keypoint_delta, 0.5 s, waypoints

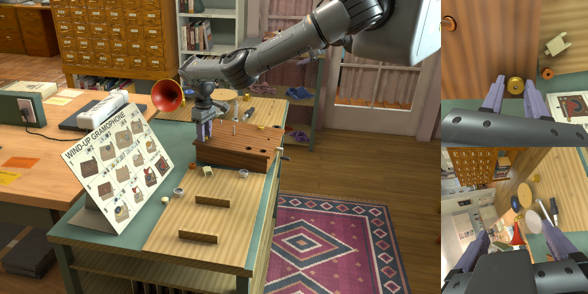R 330 453 1674, -63 47 61, 39 88 -27, 94. L -67 689 1329, 0 100 0, -55 0 -83, 35. Base. Camera 798, 0 49 87, 100 1 0

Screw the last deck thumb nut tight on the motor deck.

R500500500 L499500500512500504489500494 B500500500
